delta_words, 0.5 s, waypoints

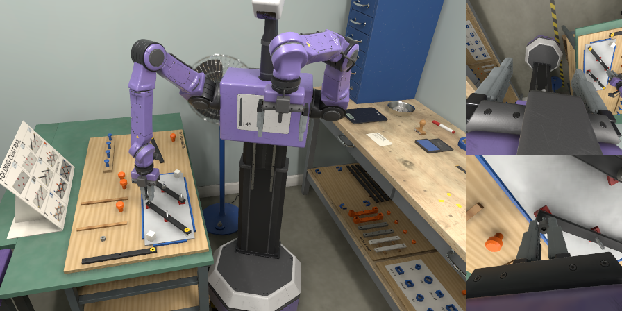R -315 922 1126, 0 100 -1, 99 0 -16, 16. L 129 472 840, 0 100 0, -99 0 17, 94. Base. Camera 1001, 1 54 84, 100 -2 0

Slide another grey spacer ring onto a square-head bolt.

R down 25 tipaway 0 close 15 L right 0 B500500500
